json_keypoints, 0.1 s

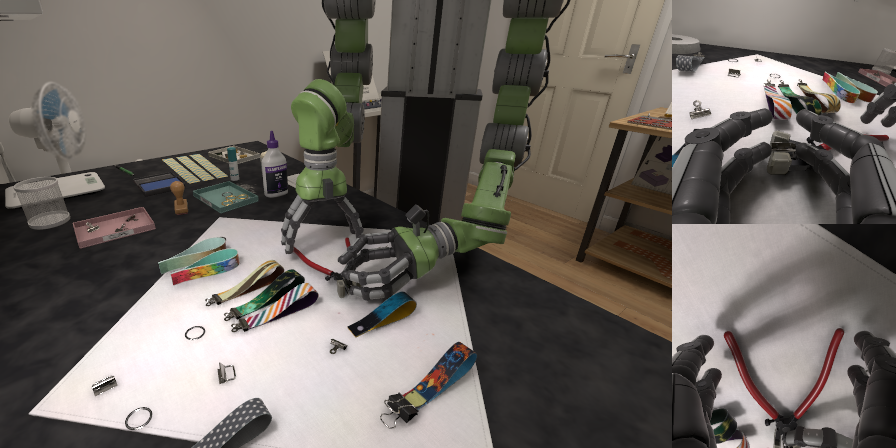R 451 -156 34, 3 2 -100, -56 83 0, 126, tips 18 -73 146, 18 73 147, -18 73 147, -18 -73 147. L 573 -67 43, 52 -82 -24, -81 -56 15, 21, tips 18 18 146, 18 -19 146, -18 -20 146, -18 20 146. Base. Camera 1100 56 414, -86 -24 -46, -27 96 0
{"right": {"points": [447.7, -158.4, 154.3, 492.2, -216.2, 34.2, 409.7, -95.7, 34.5], "thumb": [18.4, -73.1, 146.3], "index": [18.4, 73.4, 146.7], "middle": [-18.4, 72.7, 146.9], "ring": [-18.4, -72.9, 146.7]}, "left": {"points": [510.4, 31.7, 71.8, 555.9, -78.4, 46.7, 589.5, -55.4, 40.3], "thumb": [18.5, 18.4, 145.7], "index": [18.4, -18.8, 145.7], "middle": [-18.4, -19.8, 146.1], "ring": [-18.4, 20.0, 146.4]}, "base": [0.0, 0.0, 0.000]}

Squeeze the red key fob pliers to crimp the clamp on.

{"right": {"points": [447.8, -158.4, 154.3, 492.3, -216.2, 34.2, 409.8, -95.7, 34.5], "thumb": [18.4, -73.2, 146.2], "index": [18.4, 73.3, 146.8], "middle": [-18.4, 73.4, 147.1], "ring": [-18.4, -72.8, 146.7]}, "left": {"points": [510.4, 31.7, 71.6, 555.9, -78.4, 46.3, 589.5, -55.4, 40.0], "index": [18.4, -18.0, 145.6], "middle": [-18.4, -18.7, 145.5], "ring": [-18.4, 18.7, 145.4]}}
